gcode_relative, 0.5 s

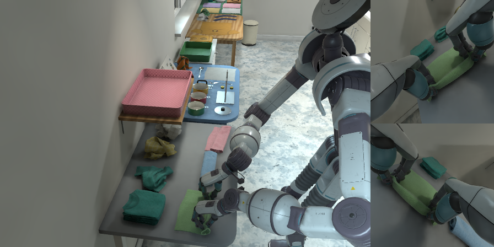R 518 224 765, 8 0 -100, 99 15 8, 0, tips 23 43 154, 30 66 156, 5 60 153. L 521 385 765, 7 0 -100, -98 20 -7, 1, tips 22 -45 153, 28 -67 155, 6 -66 153. Base. Camera 456 1285 1892, 13 -82 -56, -99 -15 -1

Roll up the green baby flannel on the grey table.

T1 G91 G1 X-17.1 Y0.4 Z1.1 A-0.3 B0.4 C0.5 S0.0
T1 M100 (thumb) 0.5 3.1 -0.7
T1 M100 (index) -0.2 -1.5 -0.6
T2 G91 G1 X-17.3 Y0.0 Z1.4 A0.0 B0.0 C0.0 S0.0
